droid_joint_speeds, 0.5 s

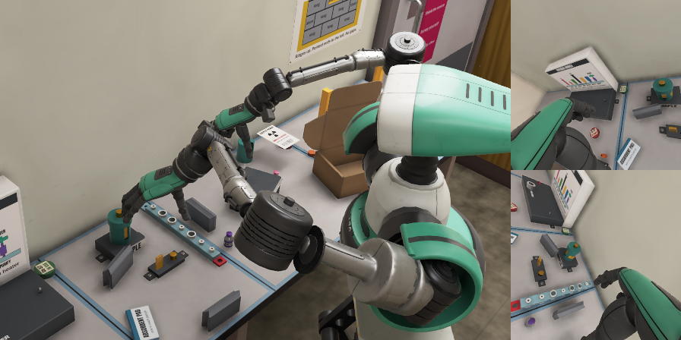R joints 52 113 -54 135 80 -48 34, 360 -374 259, 0 -1 -100, 100 1 0, 96, tips 15 -10 124, 24 100 125, 6 104 125, -10 40 68, -21 39 61. L joints 118 13 -109 95 79 -70 86, 489 -64 302, -1 -1 -100, -100 0 1, 96, tips 15 12 123, 21 -106 124, 4 -106 125, -13 -107 122, -28 -104 102. Torso joints 410. Base. Camera 345 1024 1220, -3 -81 -58, -100 -3 9

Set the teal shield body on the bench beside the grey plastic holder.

[-0.13, 0.17, -0.27, -0.16, -0.31, 0.29, -0.19, 0.23, 0.000, 0.021, 0.002, 0.000, -0.010, 0.001, 0.001, -0.015, 0.000, 0.000, 0.000, 0.000, 0.000, 0.000, 0.000, 0.00, 0.00, 0.00, 0.00, 0.00, 0.00, 0.00, 0.00, 0.000, 0.000, 0.000, 0.000, 0.000, 0.000, 0.000, 0.000, 0.000, 0.000, 0.000, 0.000, 0.000, 0.000, 0.000, 0.000, 0.000, 0.000, 0.000]
